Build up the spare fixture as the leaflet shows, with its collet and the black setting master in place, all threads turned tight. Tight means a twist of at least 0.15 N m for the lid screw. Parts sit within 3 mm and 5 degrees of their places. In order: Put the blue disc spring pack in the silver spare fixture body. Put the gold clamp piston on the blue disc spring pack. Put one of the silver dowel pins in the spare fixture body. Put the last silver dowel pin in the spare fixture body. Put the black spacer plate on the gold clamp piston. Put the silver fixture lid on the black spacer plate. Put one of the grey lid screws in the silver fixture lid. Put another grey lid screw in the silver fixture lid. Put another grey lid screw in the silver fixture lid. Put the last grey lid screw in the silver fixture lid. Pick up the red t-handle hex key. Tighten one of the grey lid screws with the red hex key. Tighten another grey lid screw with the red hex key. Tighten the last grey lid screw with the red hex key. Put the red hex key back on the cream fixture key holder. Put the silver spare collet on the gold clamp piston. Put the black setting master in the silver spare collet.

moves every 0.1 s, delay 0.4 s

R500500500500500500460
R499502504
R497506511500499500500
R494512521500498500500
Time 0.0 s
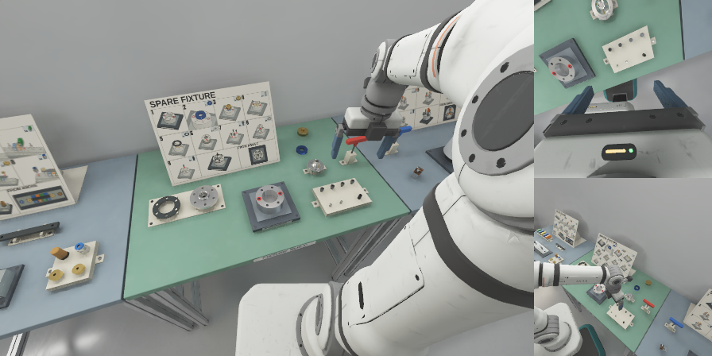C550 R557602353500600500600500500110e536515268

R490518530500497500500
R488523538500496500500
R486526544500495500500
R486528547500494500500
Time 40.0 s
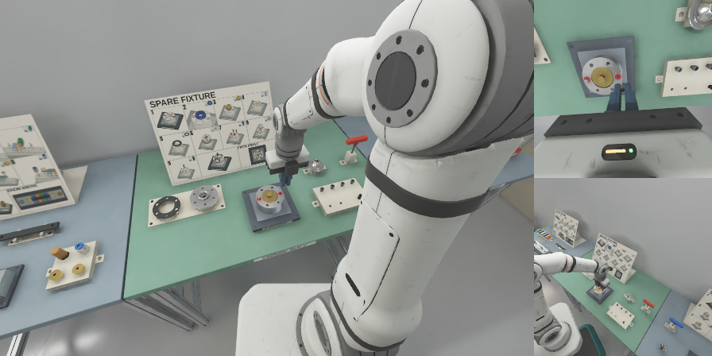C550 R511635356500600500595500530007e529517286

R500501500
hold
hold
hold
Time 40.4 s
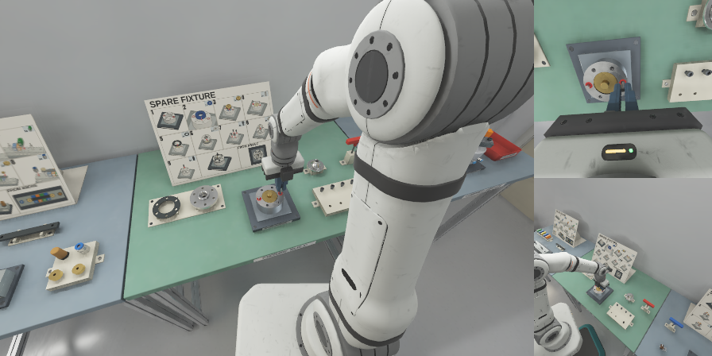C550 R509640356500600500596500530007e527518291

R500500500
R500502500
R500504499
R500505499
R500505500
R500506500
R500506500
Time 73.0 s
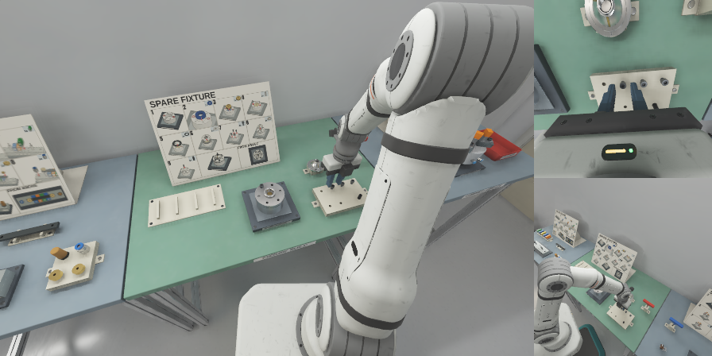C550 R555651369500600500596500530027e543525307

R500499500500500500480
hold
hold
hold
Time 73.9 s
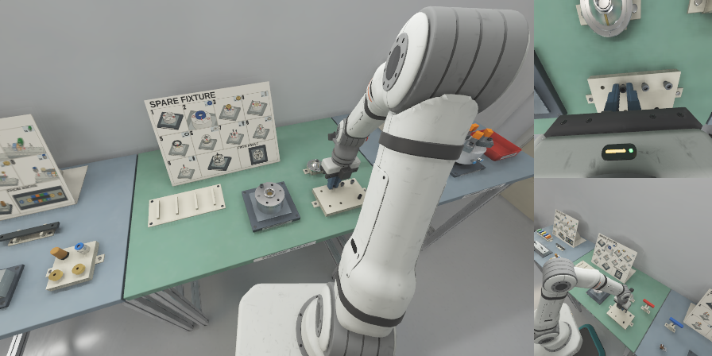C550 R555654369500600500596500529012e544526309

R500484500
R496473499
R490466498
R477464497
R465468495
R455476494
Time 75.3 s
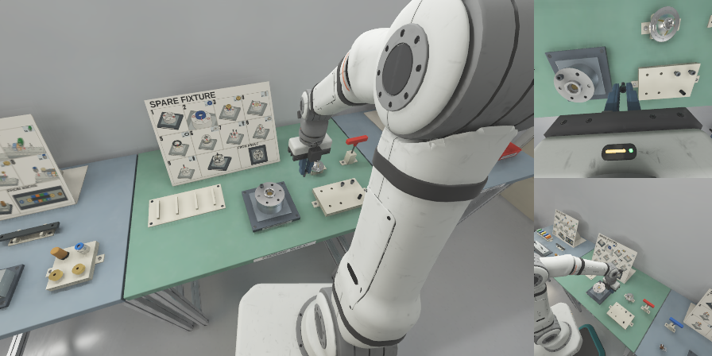C550 R525630365501600500596499529012e532518290

R487519499
R496515499
R499509500
R500504500
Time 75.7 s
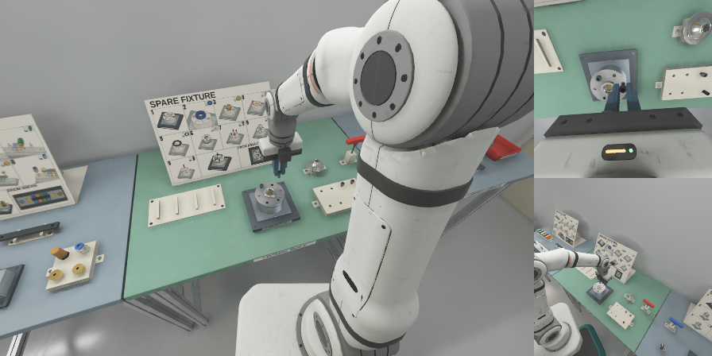C550 R506629362500600500596500530012e527518290

hold
hold
hold
R501500500
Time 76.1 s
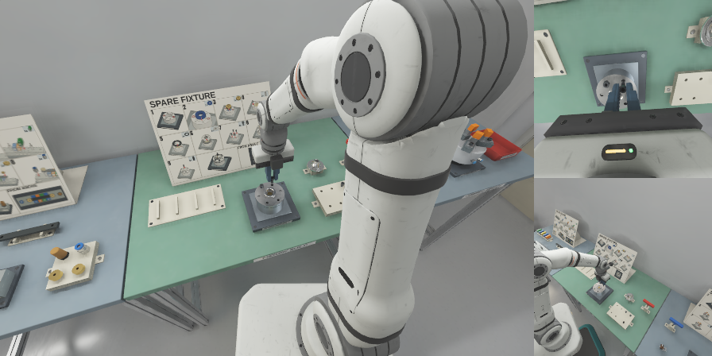C550 R502635362500600500596500529012e525519293

R501502500
R501504500
R500504500
R500504500
R500505500
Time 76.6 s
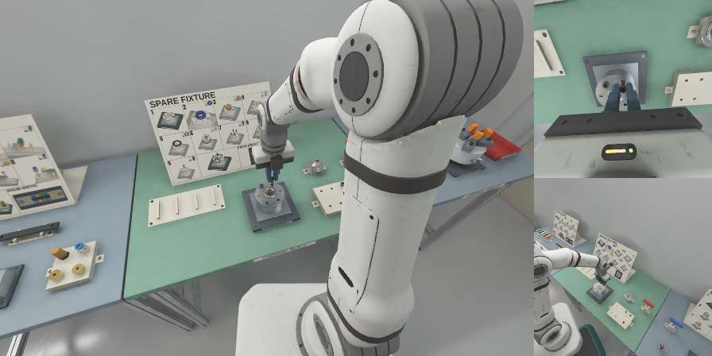C550 R503636362500600500596500529012e525519293

R500505500
R500505500
R500505500
R500505500
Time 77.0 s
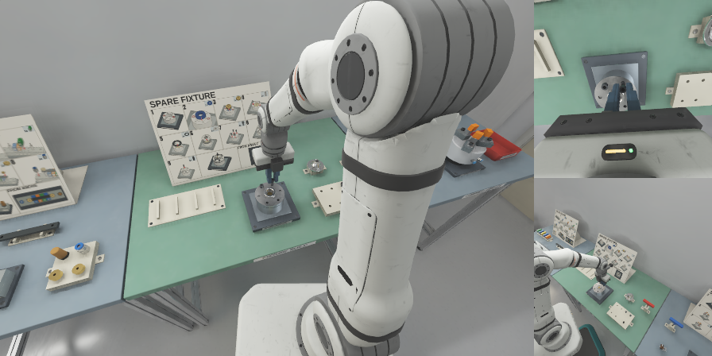C550 R503638362500600500596500529012e525520295

R500504500
R500504500
R500503500
R500502500
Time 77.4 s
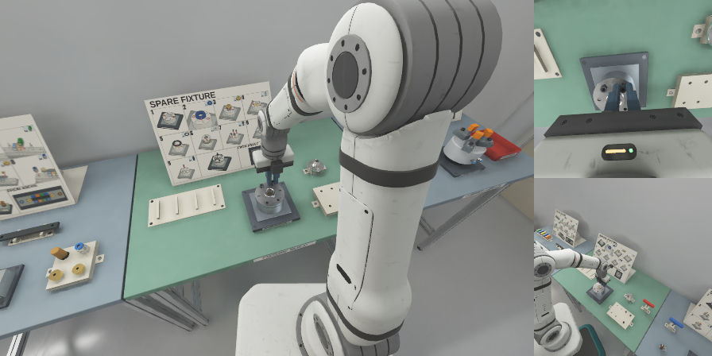C550 R503640362500600500596500529012e524520296

hold
hold
R500500500
hold
hold
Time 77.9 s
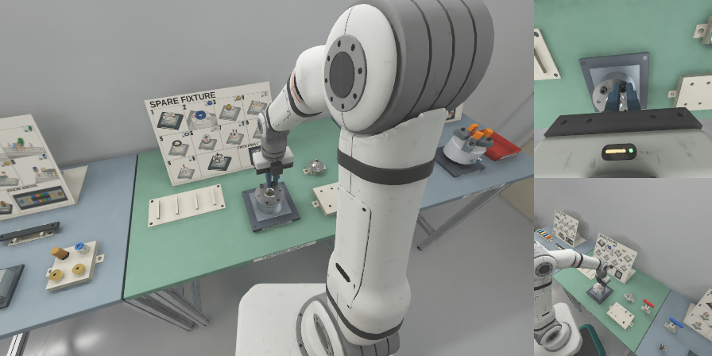C550 R503641362500600500596500529012e524521297

hold
R500500500500500500510
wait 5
R500492500
R502484500
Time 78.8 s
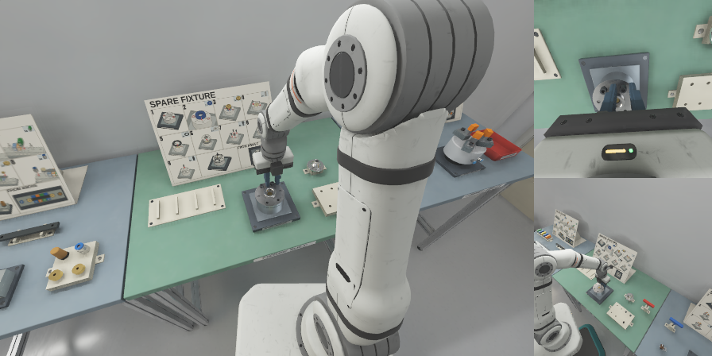C550 R503641362500600500596500529022e524521297

R511476502
R522473504
R537481506
R549493507
R555502509
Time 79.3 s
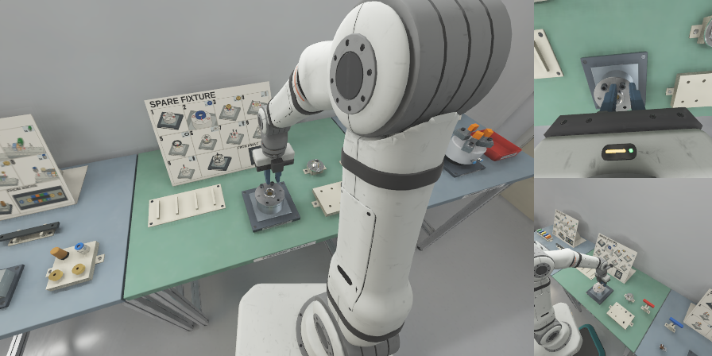C550 R503637362500600500596500529022e525520295

R556506509500500499505
R555507509
R555508509
R556509509
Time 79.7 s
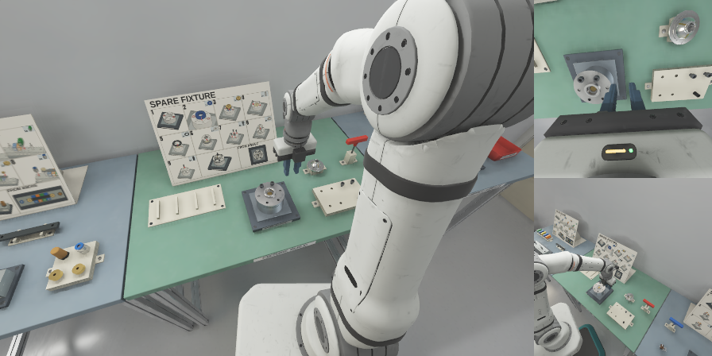C550 R520631365499600500596501529022e530518290

R555510509
R549513508
R542516507
R529520505
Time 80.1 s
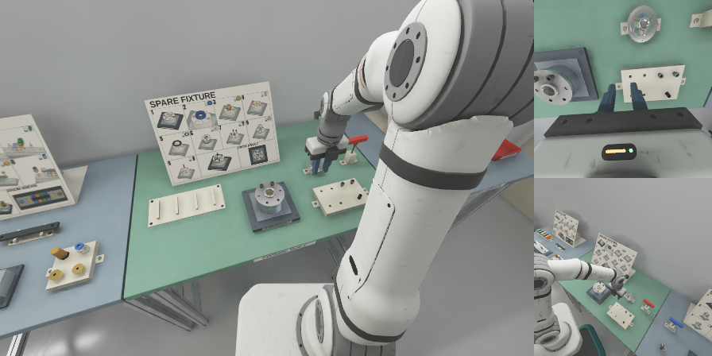C550 R543634369500600500596500529027e537519294

R516521503
R506516501
R502509500
R501504500
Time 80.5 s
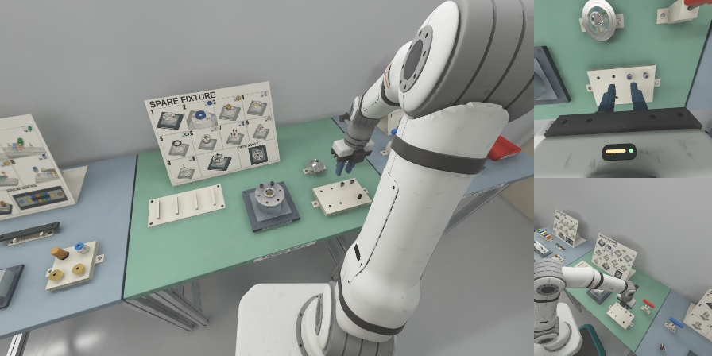C550 R563639372500600500596500529027e544522301

hold
hold
hold
R499504499
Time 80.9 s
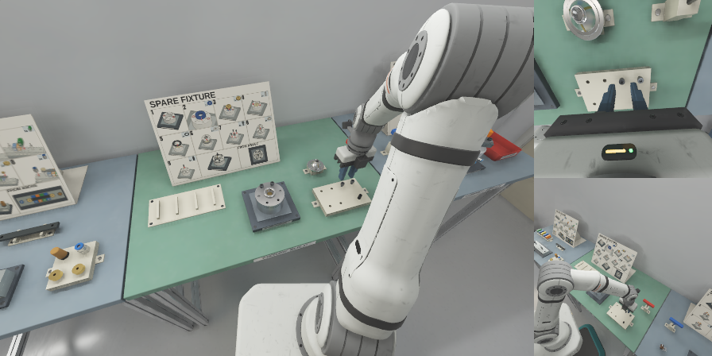C550 R566645372500600500596500529027e547525306

R498510499
R498515499
R499517499
R500515499
R500510500
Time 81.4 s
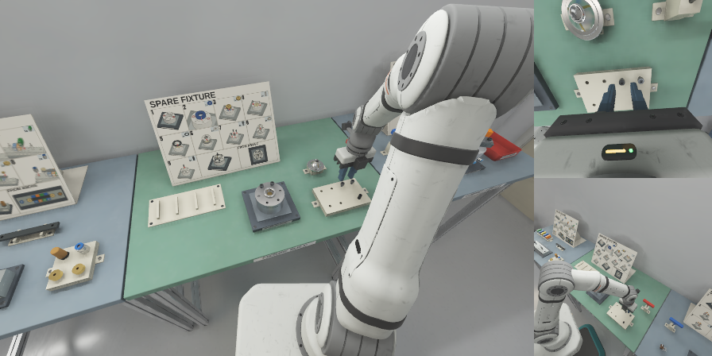C550 R565647372500600500596500529027e547525307

R500505500
hold
hold
R500499500500500500480
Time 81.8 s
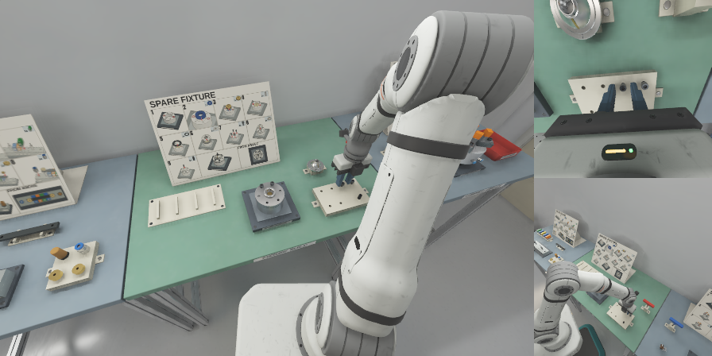C550 R565653372500600500596500529027e548527310

hold
hold
hold
hold
hold
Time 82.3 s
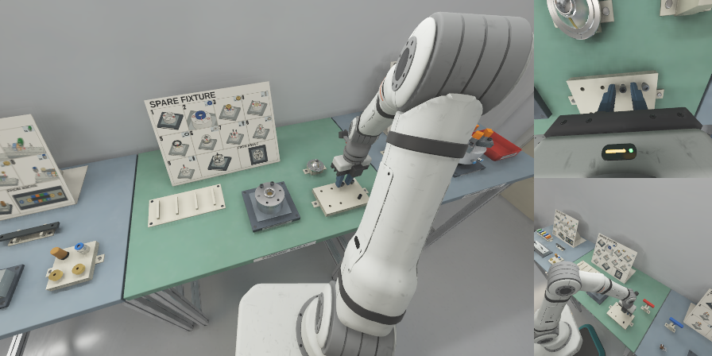C550 R565654372500600500596500529026e548527311

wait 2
R500492500
R499483499
R495471497
R488464495
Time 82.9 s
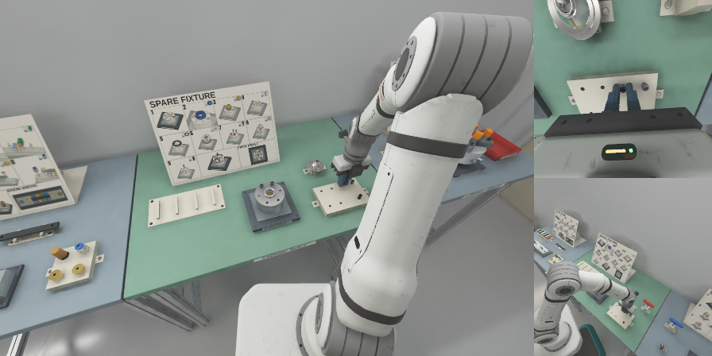C550 R565654372500600500596500529012e548527311

R474464490
R461470484
R453479480
R450486479
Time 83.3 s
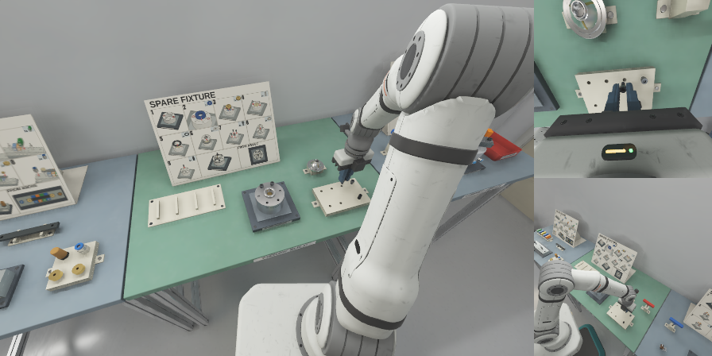C550 R563645371500600500596500529012e546525306

R449490479
R448491479
R447491479
R447491478
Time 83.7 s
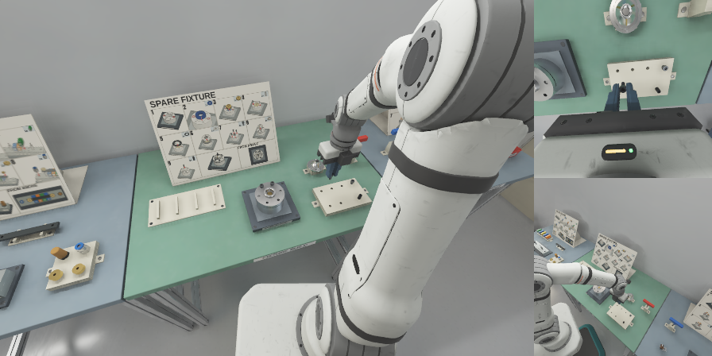C550 R547634364501600500596499529012e539519293

R448492478
R449493479
R452499481
R458507483
